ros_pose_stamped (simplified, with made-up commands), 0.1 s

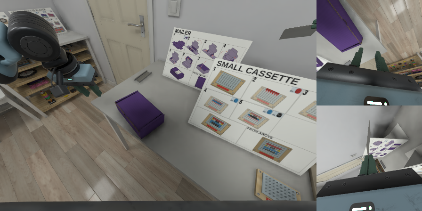R 581 -452 383, 86 20 -48, -46 -12 -88, 0. L 525 251 178, 27 -1 -96, 0 100 0, 36. Base. Camera 217 0 448, 67 0 -75, 0 -100 0
right_pose: {position: {x: 0.5813, y: -0.4516, z: 0.3829}, orientation: {x: -0.675, y: 0.532, z: -0.320, w: 0.398}}
right_gripper: {position: 0.0002}
left_pose: {position: {x: 0.5252, y: 0.2507, z: 0.1775}, orientation: {x: 0.000, y: 0.991, z: -0.003, w: 0.135}}
left_gripper: {position: 0.0363}
base: {forward: 0.0000, left: 0.0000, turn_left: 0.000}

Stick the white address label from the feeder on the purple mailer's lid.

right_pose: {position: {x: 0.5975, y: -0.3995, z: 0.3809}, orientation: {x: -0.672, y: 0.535, z: -0.322, w: 0.397}}
right_gripper: {position: 0.0003}
left_pose: {position: {x: 0.5253, y: 0.2508, z: 0.1775}, orientation: {x: 0.000, y: 0.991, z: -0.003, w: 0.135}}
base: {forward: -0.0001, left: 0.0001, turn_left: 0.000}
